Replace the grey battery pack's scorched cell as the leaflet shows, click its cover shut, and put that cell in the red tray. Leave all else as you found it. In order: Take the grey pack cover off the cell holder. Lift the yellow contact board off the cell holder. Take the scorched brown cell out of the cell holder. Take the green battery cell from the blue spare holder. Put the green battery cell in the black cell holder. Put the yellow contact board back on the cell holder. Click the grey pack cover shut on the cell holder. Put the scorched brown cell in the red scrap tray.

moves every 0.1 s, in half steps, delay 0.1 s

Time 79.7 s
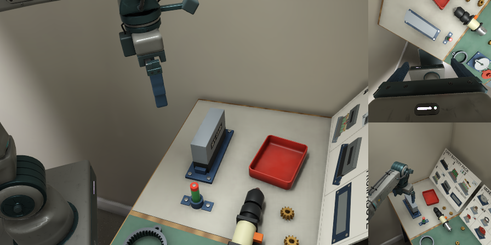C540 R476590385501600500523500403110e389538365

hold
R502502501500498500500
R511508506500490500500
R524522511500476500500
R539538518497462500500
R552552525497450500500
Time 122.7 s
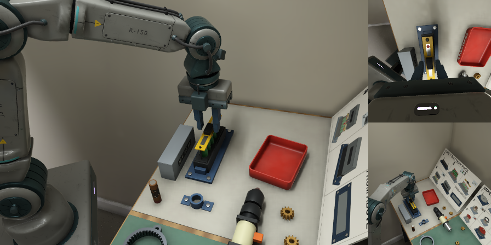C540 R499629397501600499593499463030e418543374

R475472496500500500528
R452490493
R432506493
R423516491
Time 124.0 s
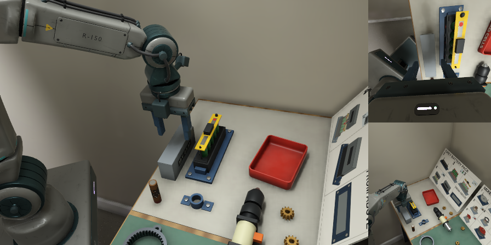C540 R478631395501600500593499463058e400539369

R500538500
R500552500
R500552500
R500546500
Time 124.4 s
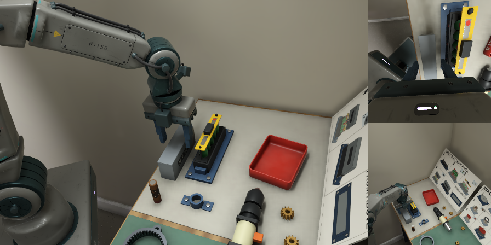C540 R478639395501600500593499463058e402539370

R500532500
R498518499
hold
R500500500
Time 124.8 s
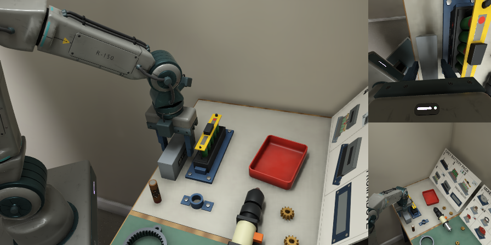C540 R478645395501600500593499464058e406540371

R500498500500502500470
hold
R500500500500500500500
hold
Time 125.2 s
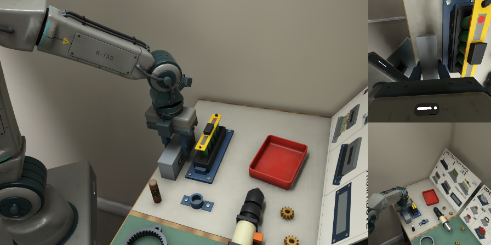C540 R478645395501600500593499463037e406540371

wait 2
R500478500
R502454501
R509430502
R520418503
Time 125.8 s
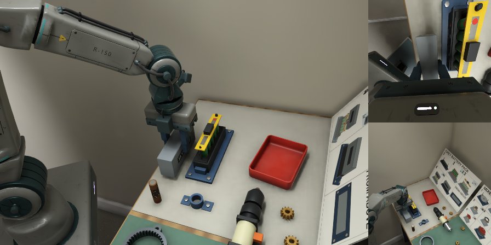C540 R478640395501600500593499463037e404539371

R540412503
R556414506
R565420508
R564430509500502500500
